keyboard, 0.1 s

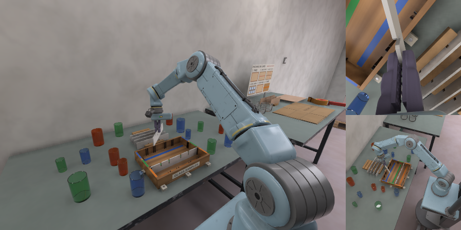R -76 359 722, 6 93 -35, -99 9 8, 3. Base. Camera 476, 0 35 94, 100 -1 0

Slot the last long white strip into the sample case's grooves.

> d4 s6 e4 x3
